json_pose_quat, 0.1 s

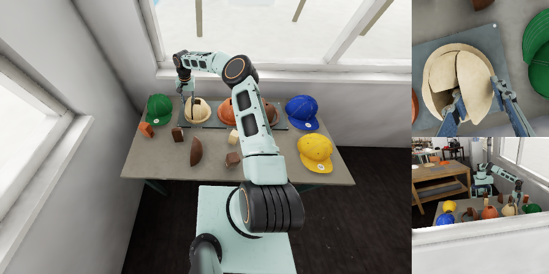R 632 272 102, 0 0 -100, 0 100 0, 43. Base. Camera -11 138 731, 53 2 -85, 4 -100 0
{"arm": {"position": [0.632, 0.272, 0.102], "rotation": [0.000, 0.000, -1.000, -0.001], "gripper": 0.043}, "base": [0.000, 0.000, 0.000]}

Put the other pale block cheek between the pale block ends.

{"arm": {"position": [0.632, 0.267, 0.100], "gripper": 0.030}}
